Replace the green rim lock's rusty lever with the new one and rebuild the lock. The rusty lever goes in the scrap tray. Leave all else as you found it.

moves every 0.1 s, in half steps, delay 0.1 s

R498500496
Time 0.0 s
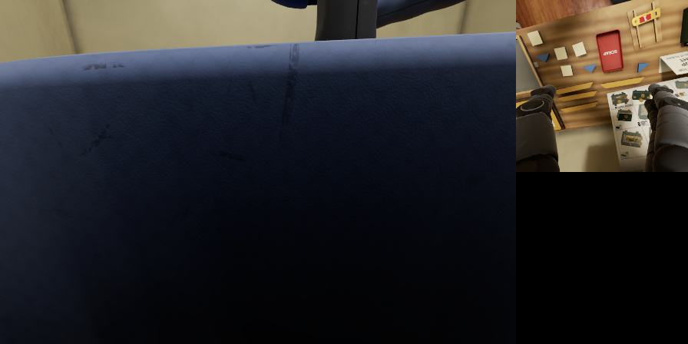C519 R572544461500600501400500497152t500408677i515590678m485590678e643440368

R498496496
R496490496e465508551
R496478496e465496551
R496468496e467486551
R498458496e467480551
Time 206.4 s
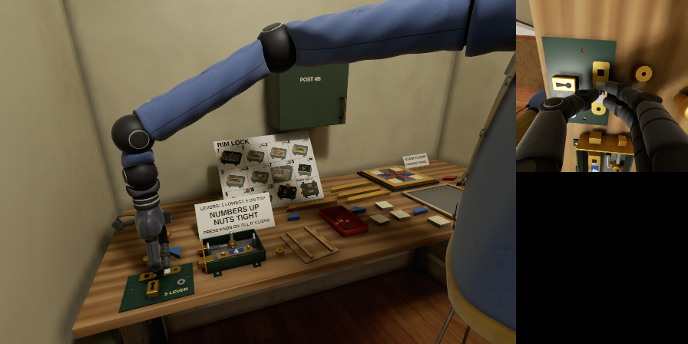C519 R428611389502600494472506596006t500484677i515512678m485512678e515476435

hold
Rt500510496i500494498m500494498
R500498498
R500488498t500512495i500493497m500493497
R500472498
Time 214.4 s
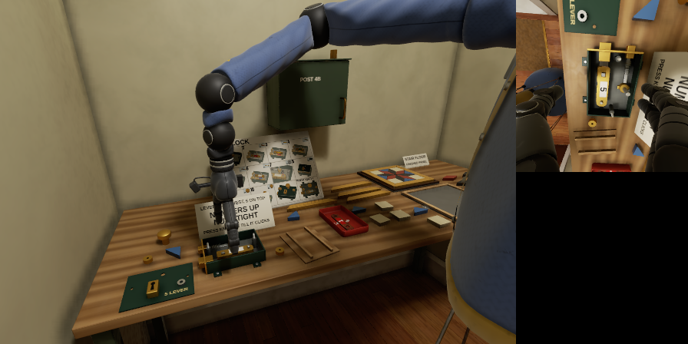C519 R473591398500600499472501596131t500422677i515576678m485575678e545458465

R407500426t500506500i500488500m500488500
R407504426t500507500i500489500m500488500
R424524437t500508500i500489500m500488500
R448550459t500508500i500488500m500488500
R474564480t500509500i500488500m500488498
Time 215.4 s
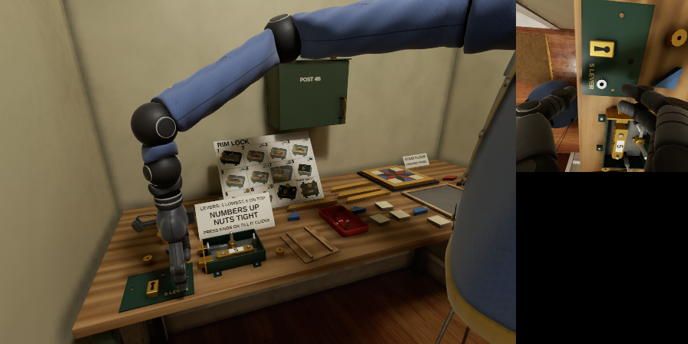C519 R447604378500600500472500596068t500446677i515537667m485536665e520470442

Rt500512486i500492498m500493498
Rt500512484
Rt500511490m500498500
Rt500508495
Rt500507499
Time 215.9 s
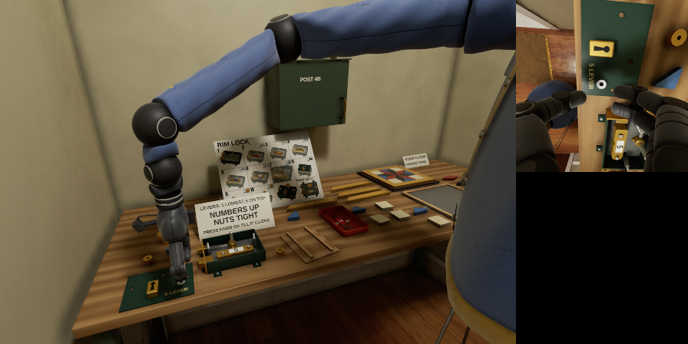C519 R447604378500600500472500596038t500465660i515526660m485526660e520470442

Rt500498503i500499500m500499500
Rt500497502i500500499
Rt500503499i500501500
Ri500501500
hold
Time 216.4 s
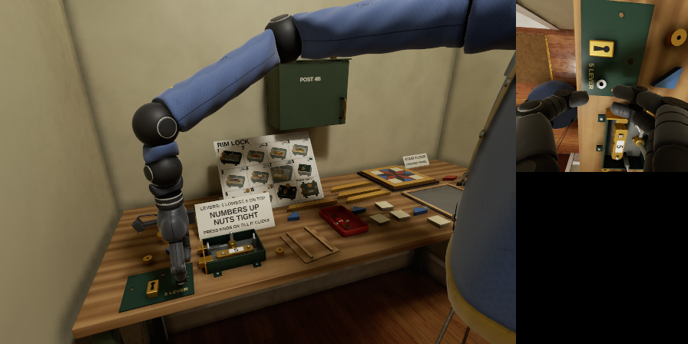C519 R447604378500600500472500596034t500469660i515525660m485525660e520470442

hold
R502508496
R501524494
R501538494
R502542496500502500500
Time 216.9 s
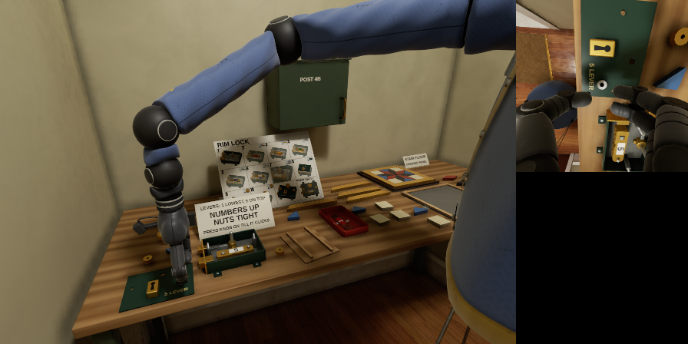C519 R447607378500600500472500596030t500473658i515526660m485525660e520471442

R502536496
R500524498
R500512498
hold
hold
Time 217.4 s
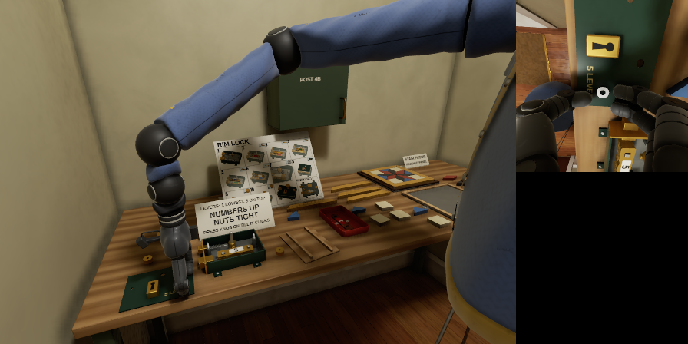C519 R447615378500600500472500596030t500473658i515526660m485525660e519477441

Rt500501500i500499500m500498500
Rt500504500i500495500m500495500
Rt500504500m500495500
Rt500504500i500495500m500495500
Rt500503500i500495500m500495500
Rt500503500i500495500m500495500
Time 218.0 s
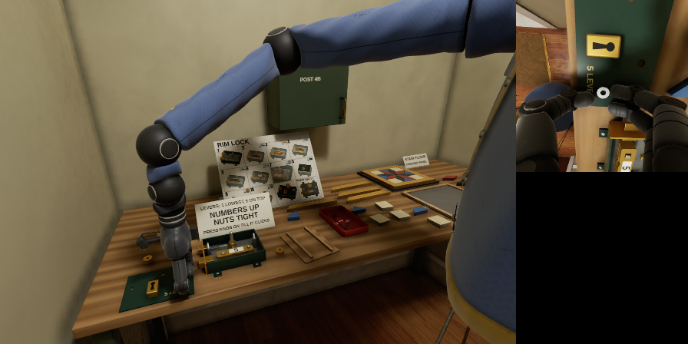C519 R447615378500600500472500596022t500477659i515521660m485520660e519477441

Rt500503500i500495500m500495500
Rt500504500i500495500m500495500
Rt500504500i500495500m500495500
Rt500504500i500495500m500495500
Rt500499500i500500499m500495500
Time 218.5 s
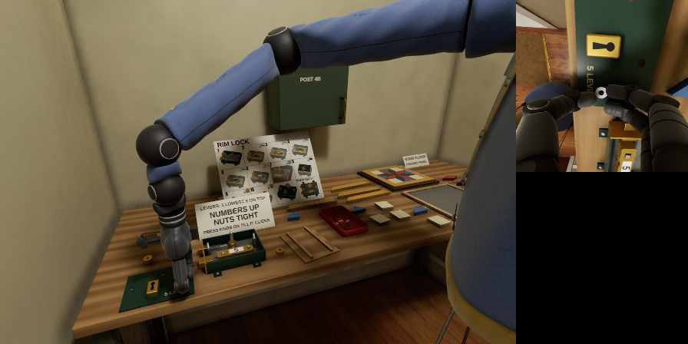C519 R447615378500600500472500596010t500481659i515515660m485513660e519477441

Rt500501499i500499499m500499500
Rt500503498i500497498m500500499
Rt500504498m500500499
hold
Rt500504498i500496498m500499499
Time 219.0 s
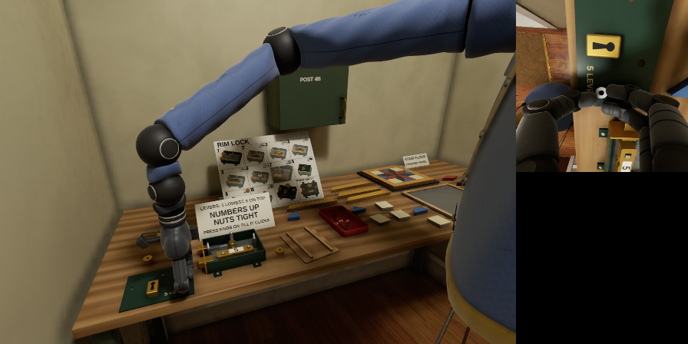C519 R447615378500600500472500596008t500482659i515515660m485509659e519477441

hold
hold
R500492498
R500484498
R500474498
R502464498
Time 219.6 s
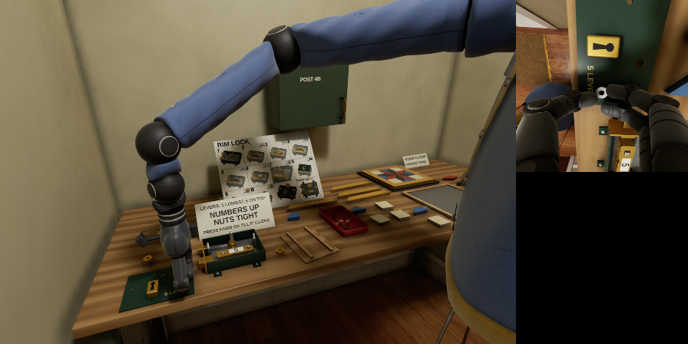C519 R447613378500600500472500596008t500482659i515515660m485509659e519476441

R504440500502504500500
R511420505502512500500
R530414515500532500500
R551422526500554500500
R565444534500570500500e555484557
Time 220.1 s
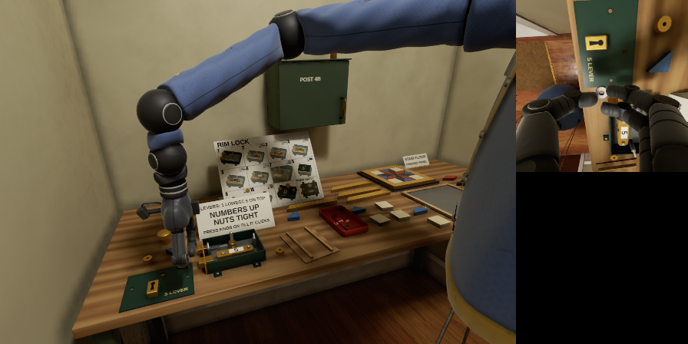C519 R451596380500600500488500599008t500482659i515515660m485509659e523467445

R570468538500576500500e551470548
R570488540498578498500e553480547
R570496538498578498500e559500553
R572502538500576500500
R570498538500576500500
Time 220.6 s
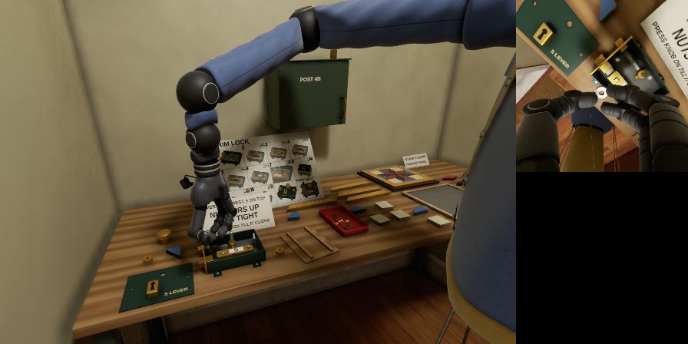C519 R469591391500600500554500584008t500482659i515515660m485509659e538462460

R570500538500576498500
R568510536500574498500
R559534531500564500500
R544554522500550500500
R525558510502526498500e513542511
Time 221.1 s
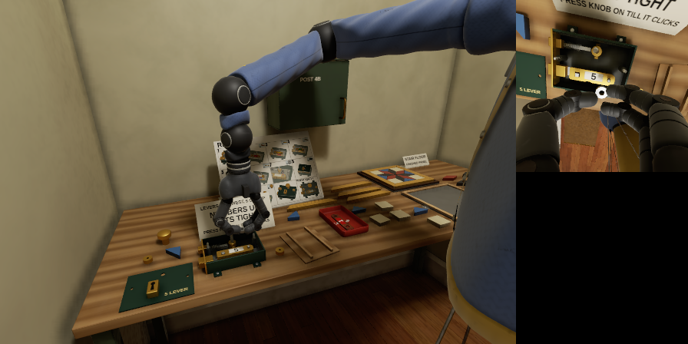C519 R486595400499600500594501535008t500482659i515515661m485509659e555469472

R506546503502508498500
R500524498
hold
hold
hold
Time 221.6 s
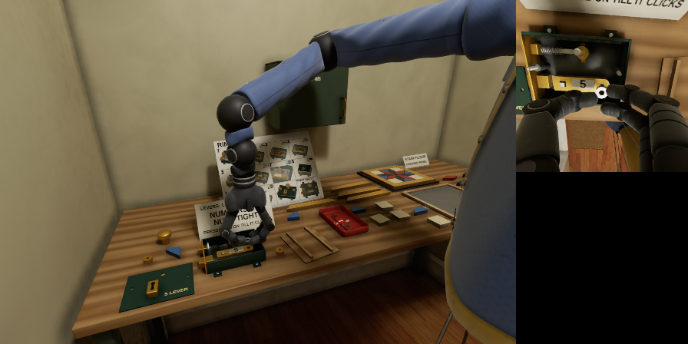C519 R488603402501600500596499528008t500482659i515515661m485509659e556476473

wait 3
R500498496
hold
hold
R500498498
R500500500
hold
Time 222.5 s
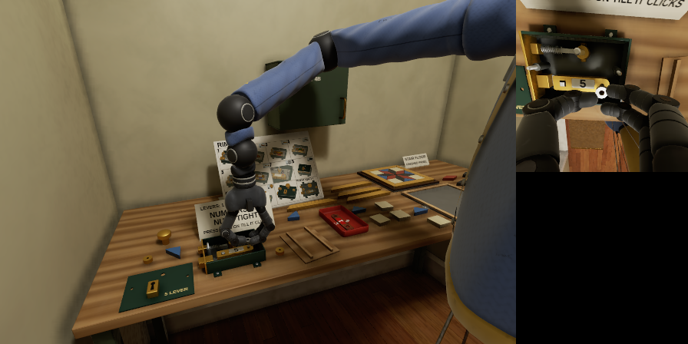C519 R488603402500600500596500528008t500482659i515515661m485509659e556476473

R500500498
R500506498500502502500
R500514498
R500518498500500500500
R500518496
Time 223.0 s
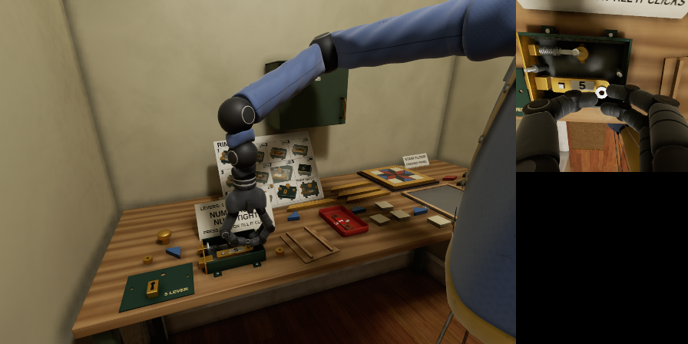C519 R488605402500600500596500527008t500482659i515515661m485509659e556477474

hold
R500502498
hold
hold
Rt500502499i500497499
Rt500501500i500499500
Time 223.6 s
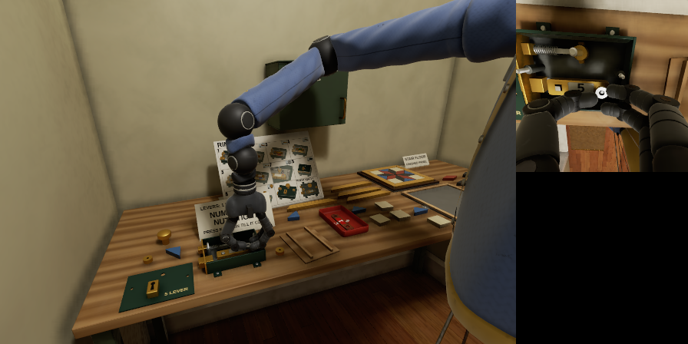C519 R488608402500600500596500528008t500482659i515515661m485509659e556479473

Rt500499500i500501500m500502500
Rt500497500i500503500m500503500
Rt500495500i500505500m500505500
R502496498t500495500i500506500m500510501
R502486498m500510501
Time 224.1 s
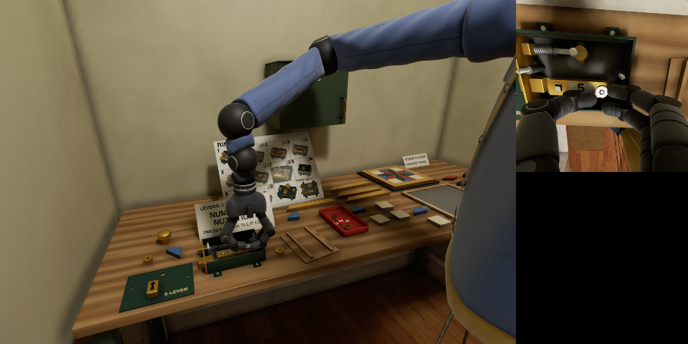C519 R488608402500600500596500528013t500479659i515518661m485512659e556479473

R500474498t500499499i500502499
R500458496
R500450496
R500450496
R500462498
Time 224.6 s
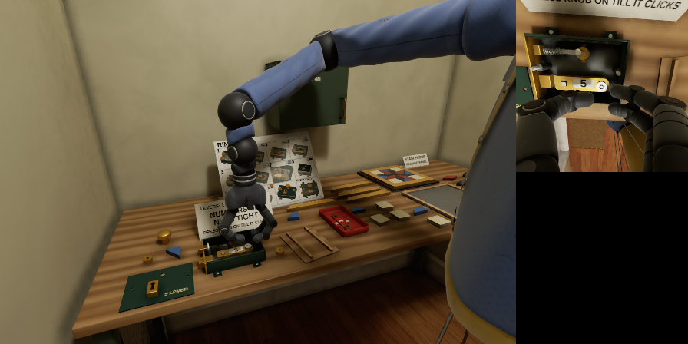C519 R488601402500600500596500528022t500477658i515522660m485521660e557474474

R500480498
hold
hold
hold
Rt500498503i500503503m500503503
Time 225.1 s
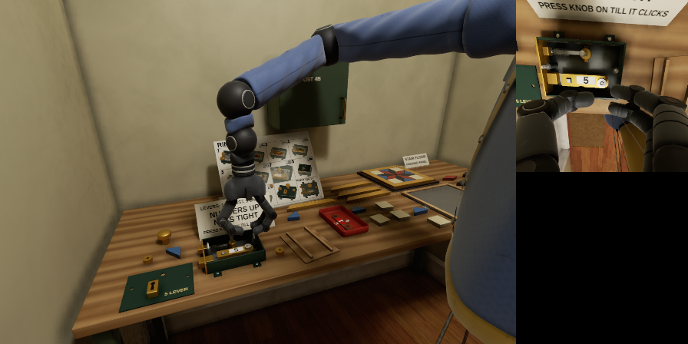C519 R488596402500600500596500528022t500477658i515522660m485521660e557471474

Rt500483514i500517513m500517513
Rt500459521i500542520m500542520
Rt500446515i500555515m500555515
Rt500455505i500548504m500549504
Rt500470497m500528498
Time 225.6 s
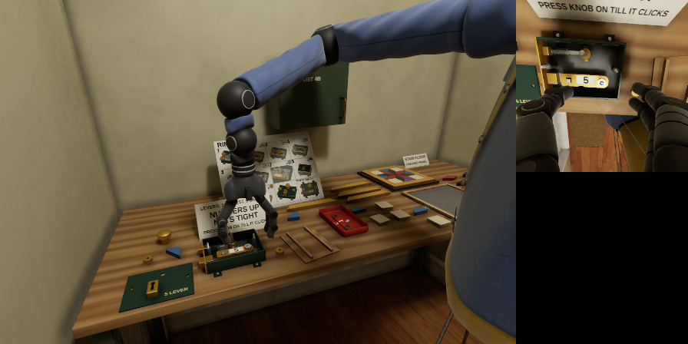C519 R488596402500600500596500528119t500429680i515571681m485570681e557471474

Ri500513498m500513498
Ri500505499
hold
R500488496t500508500i500491500m500491500e498476498
R497470494t500512500i500488500m500488500e491446491
